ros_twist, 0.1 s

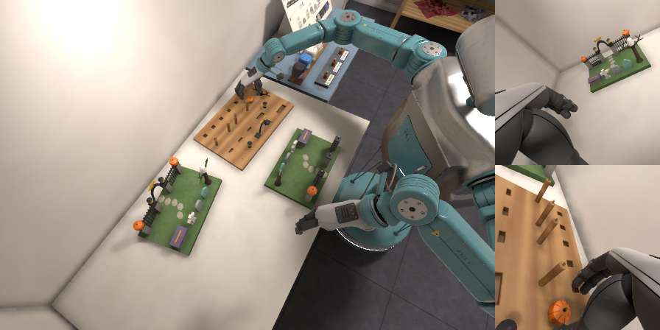R 666 -395 65, 0 0 -100, 99 15 0, 58, tips 15 10 125, 21 83 125, 4 83 125. L 547 257 323, 0 0 -100, -100 0 0, 96, tips 15 12 123, 21 -106 124, 4 -106 125. Base. Camera 729 392 941, -2 -45 -89, -100 9 -2

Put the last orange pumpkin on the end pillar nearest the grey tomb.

right_twist: {linear: {x: 0.002, y: -0.002, z: -0.054}, angular: {x: 0.00, y: 0.00, z: 0.00}}
right_gripper: {position: 0.056}
right_thumb: {thumb_x: 0.000, thumb_y: 0.019, thumb_z: 0.004}
right_index: {index_x: 0.003, index_y: -0.015, index_z: 0.003}
right_middle: {middle_x: 0.000, middle_y: -0.015, middle_z: 0.000}
left_twist: {linear: {x: 0.000, y: 0.000, z: 0.000}, angular: {x: 0.00, y: 0.00, z: 0.00}}
left_gripper: {position: 0.096}
left_thumb: {thumb_x: 0.000, thumb_y: 0.000, thumb_z: 0.000}
left_index: {index_x: 0.000, index_y: 0.000, index_z: 0.000}
left_middle: {middle_x: 0.000, middle_y: 0.000, middle_z: 0.000}
cmd_vel: {linear: {x: 0.000, y: 0.000}, angular: {z: 0.00}}
